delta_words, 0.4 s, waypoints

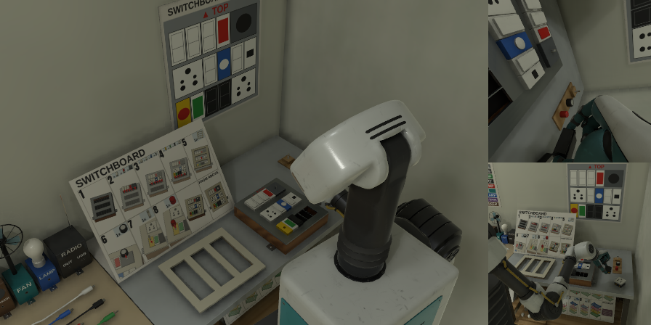R 253 967 1116, 40 82 41, -70 -1 71, 24, tips 17 19 124, 15 73 125, 6 44 64, -10 41 58, -21 41 52. Base. Camera 1051, 0 63 78, 100 0 0

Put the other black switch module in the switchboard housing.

R left 33 up 27 near 45 tipnear 21 tipleft 20 close 15t500519496i502482496m500501499r499501498l500501499 B500500500
